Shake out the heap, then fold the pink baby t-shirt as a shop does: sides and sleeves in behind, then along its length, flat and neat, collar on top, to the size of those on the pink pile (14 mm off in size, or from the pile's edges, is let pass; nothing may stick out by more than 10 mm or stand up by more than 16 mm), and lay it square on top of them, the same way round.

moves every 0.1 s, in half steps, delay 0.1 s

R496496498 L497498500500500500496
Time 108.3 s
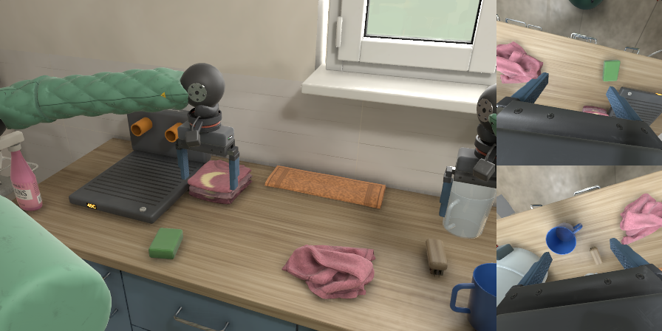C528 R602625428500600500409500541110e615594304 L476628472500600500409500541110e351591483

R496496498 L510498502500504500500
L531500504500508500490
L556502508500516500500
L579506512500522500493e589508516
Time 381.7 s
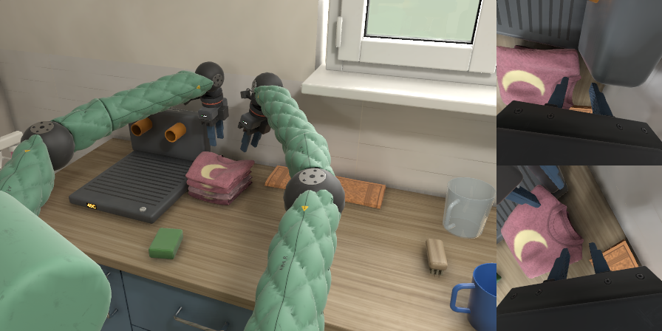C528 R497658576474594520568503574038e528618438 L472658589504600507541492591040e379613493

hold
R499496493
hold
hold
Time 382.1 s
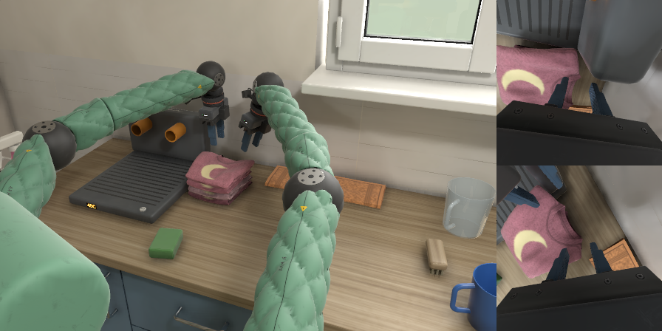C528 R497657576474594521568503573041e527618438 L472657589504600508541491591040e381613493

R502498493
hold
hold
hold
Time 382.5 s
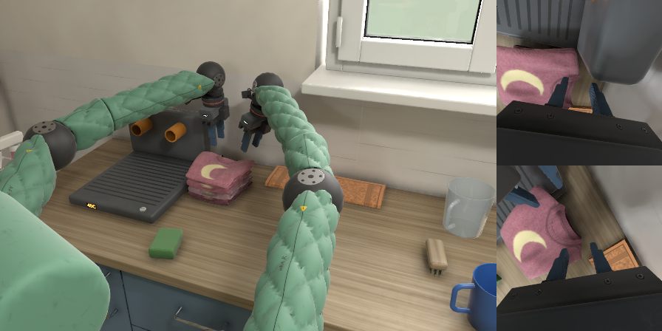C528 R497658576474594520569503573041e527618438 L472657589504600508541491591040e381613493

hold
L499496496
L499494493
hold
hold
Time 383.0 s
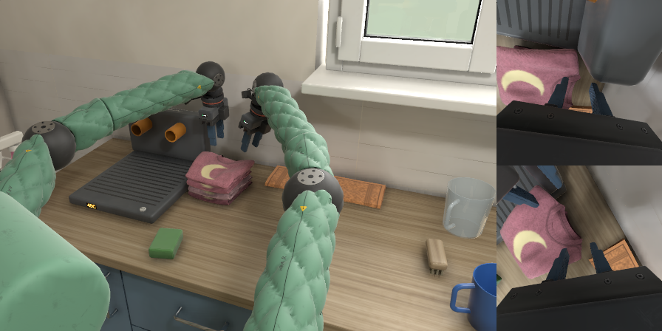C528 R497658576474594520568503573041e527618438 L472657588504600508541491591040e380613493

hold
R499504493 L501504499
R499512493503500500497 L501512499500500500497
R500522494 L501522499501500499500
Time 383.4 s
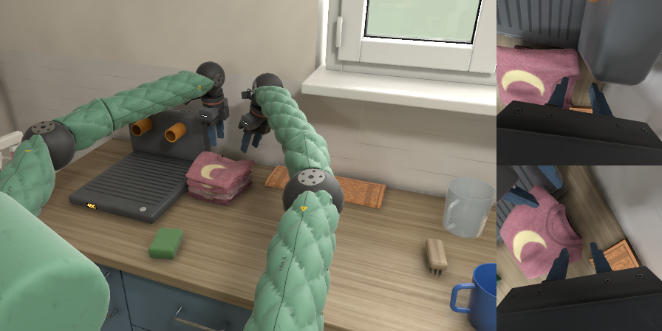C528 R497659576474594521568503573041e527619438 L472658588504600508541491591040e380613493

R503528494 L501528499
R500532494501500499500 L500532497503500500500
R502532493 L500532497
R500528492 L502530496
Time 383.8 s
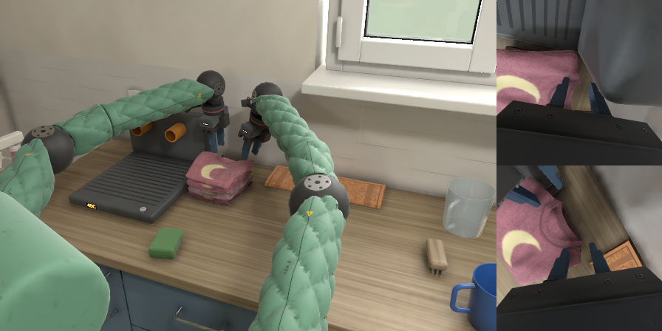C528 R497665576475594522569501573038e530621438 L472665589504599509541490591037e379616493

R499528493 L502528496
R500522494 L502524496
R500514494 L499516496
R499510496 L499508496
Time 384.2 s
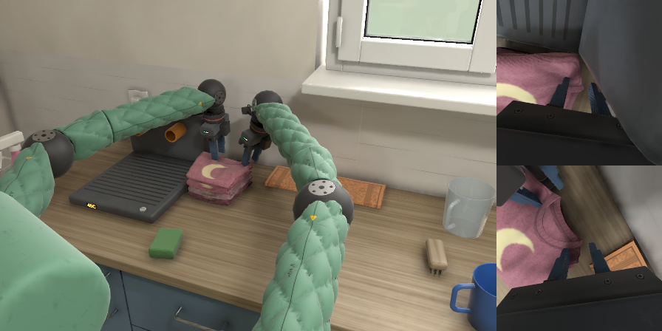C528 R497670576475594522569501573038e532624437 L472671589504599510541489590037e378619494

R499510496 L499508499
hold
hold
hold
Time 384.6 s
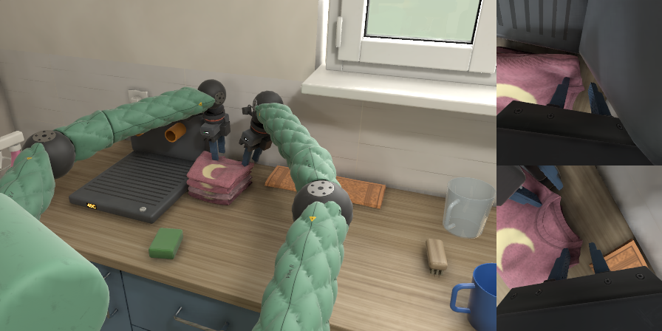C528 R498671576475594522569501573037e532625438 L472671589504599509541490591036e378620494

hold
hold
hold
hold
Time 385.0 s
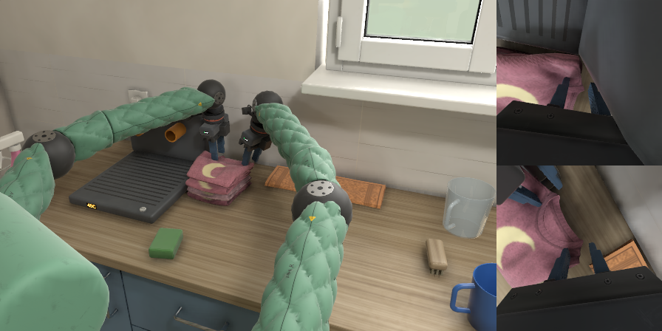C528 R497671576475594522569501573037e532625438 L472671589504599510541489591036e378620494

hold
hold
hold
hold
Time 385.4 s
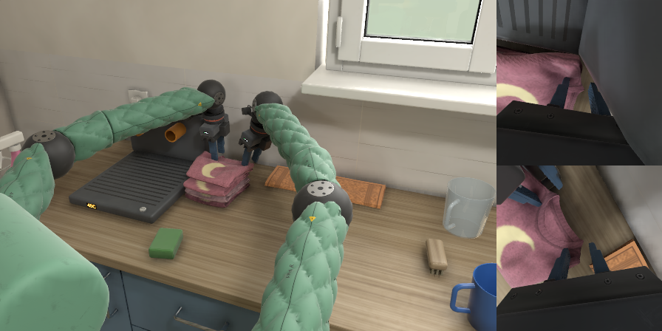C528 R497671576475594522569502573037e532625438 L472671589504599510541490591037e378620494

hold
hold
hold
hold
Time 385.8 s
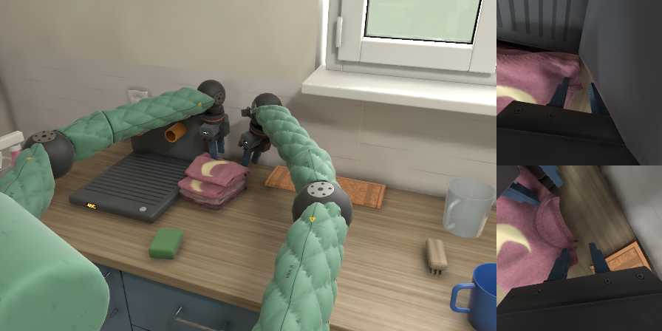C528 R497672576475594522568501573038e532625438 L472671589504599509541490591037e378620494

hold
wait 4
R502486496 L502494496
R500474494 L502480496
R500460494 L502464496
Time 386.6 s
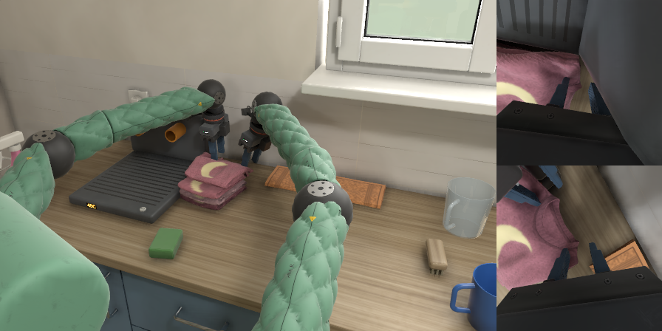C528 R497671576475594522569501573038e532625438 L472670589504599509541490591037e378620494

R500448492503500500500 L499448493
R498444486 L498440486503500497500
R495448480504498499500 L495442480e510482496
R492464477503496497500 L491462478
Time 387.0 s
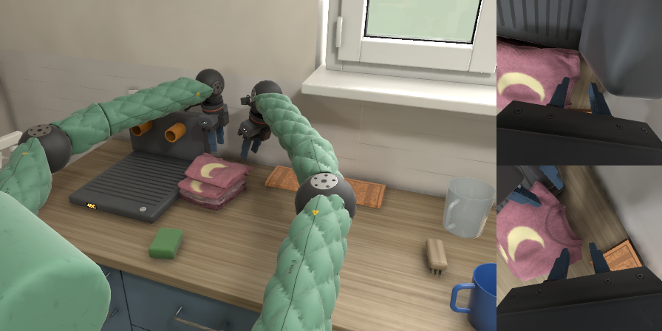C528 R497661575475594523568500573038e533620436 L472661587505599510541488590037e377616493

R492478477503492497500 L491480476500500497503
R488494475504488496500e497500500 L490494471499500493500
R487498471504488496503e506502497 L486498470499500493500
R483494464504486496500 L484496465499502493500
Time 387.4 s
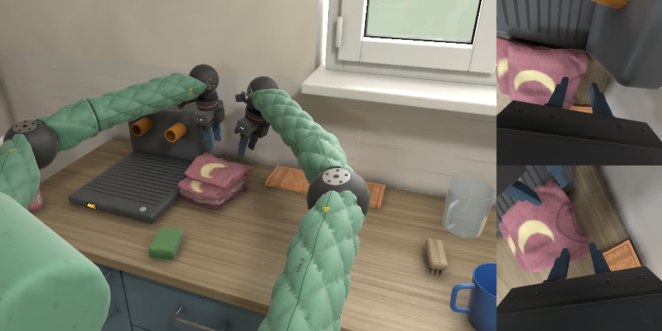C528 R494658571476594524563496577038e538616434 L469657583508599510541487590040e370612492

R482492460504486496504 L483494461498502491500
R479494457506486495500 L479496457498500491500
R476496454504486496500 L475498452498500491500
R472496452503484494500 L472496452498502491503
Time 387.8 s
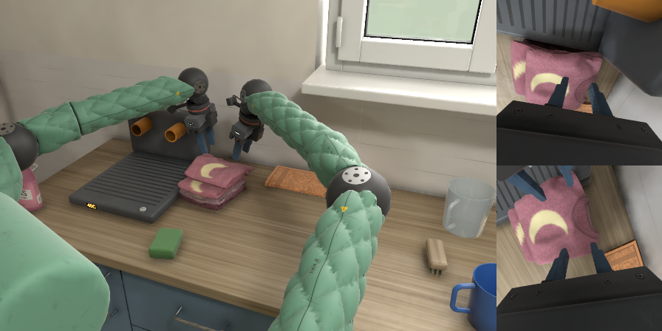C528 R490657563477594526555491583042e547613429 L465657575514599509540486590040e359613491

R471496448503484494500 L469496449497502494500
R467496443504484496500 L467498443497502494500
R470496444504486496500 L470498444498502491500
R474496451503490497500 L474496451
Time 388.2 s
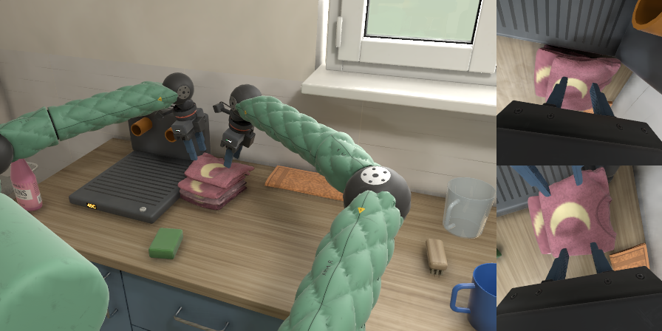C528 R483657552478594526545486588042e554611425 L458657564519598508541484590043e344615489

R479498462501492499500 L480496464499500496500
R491498478 L491498478
hold
R501498499500500500500
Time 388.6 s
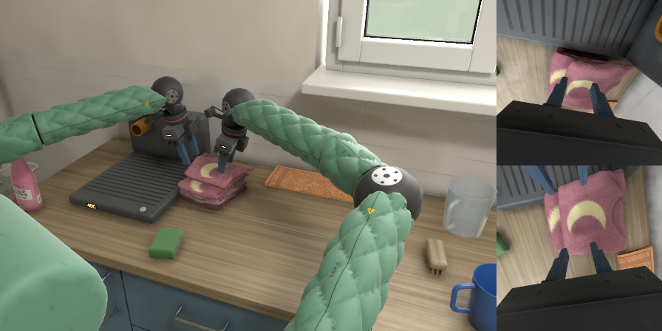C528 R480657546478594526541484590042e558609422 L455657558522597508540484590043e335617486

R500498497 L500496497
L499496496
R496500490500502500500 L496498493500502500500
R492504486499504501500 L495504491500504500500
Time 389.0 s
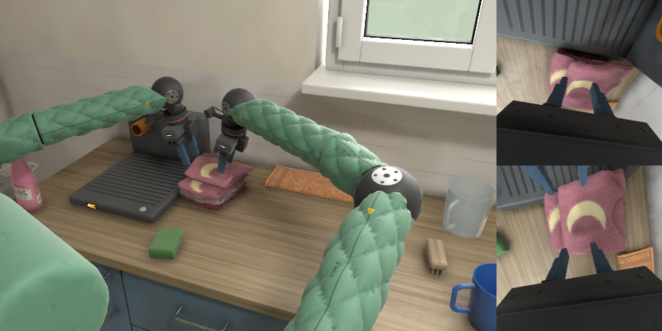C528 R480657546478594526541484590042e558609422 L455658558522597507541484590043e335617486

R488512481499506501500 L493512490501508501500
R487516480499508501500 L492518488501510501500
R487520480497510503500 L492520488503510500500
R489518483498510504500 L493520490503508500500
